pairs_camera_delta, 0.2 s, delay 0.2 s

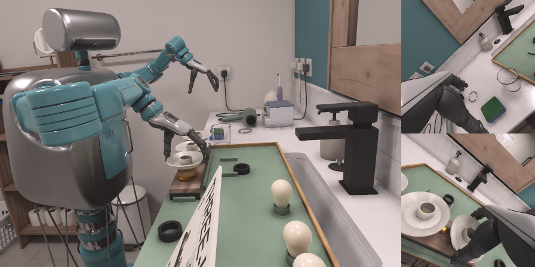R -51 67 731, 10 94 33, 95 1 -32, 96, tips 14 3 126, 21 117 118, 4 117 120. L 10 -194 1170, 9 96 28, -99 6 14, 96, tips 15 12 123, 21 -106 124, 4 -106 125. Base. Camera 368, -9 -96 -28

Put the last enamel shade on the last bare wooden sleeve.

R: position x=+0 y=+5 z=+1 grip=-12 thumb thumb_x=+0 thumb_y=+8 thumb_z=+1 index index_x=+0 index_y=-3 index_z=+1 middle middle_x=+0 middle_y=-5 middle_z=+2 | L: position x=+0 y=+0 z=+0
